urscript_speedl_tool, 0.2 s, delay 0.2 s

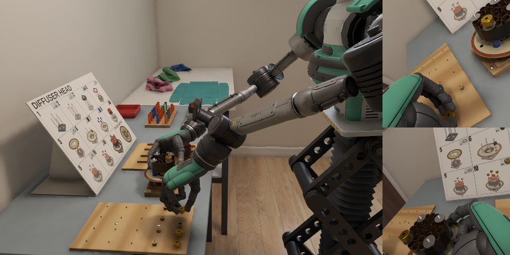R -86 418 843, -8 51 -86, -100 -1 9, 44, tips 18 6 125, 16 87 126, 6 44 72, -10 41 64, -21 39 58. L -33 436 662, 1 100 0, 100 -1 -10, 7, tips 16 -35 124, 24 -56 124, 6 -57 124, -10 -43 56, -22 -42 51. Base. Camera 1296, -1 34 94, 100 2 0

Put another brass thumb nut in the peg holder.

speedl(in_tool([0.000, 0.000, 0.000, 0.00, 0.00, 0.00]), a=5) # right
rq_move(138) # right
set_thumb([0.000, 0.000, 0.000]) # right
set_index([0.000, 0.000, 0.000]) # right
set_middle([0.000, 0.000, 0.000]) # right
set_ring([0.000, 0.000, 0.000]) # right
set_little([0.000, 0.000, 0.000]) # right
speedl(in_tool([0.001, 0.003, 0.016, 0.00, 0.00, 0.00]), a=5) # left
rq_move(255) # left
set_thumb([0.005, 0.040, 0.015]) # left
set_index([0.005, -0.018, 0.009]) # left
set_middle([0.001, -0.025, 0.014]) # left
set_ring([0.000, 0.000, 0.000]) # left
set_little([0.000, 0.000, 0.000]) # left
set_base([0.000, 0.000, 0.00])
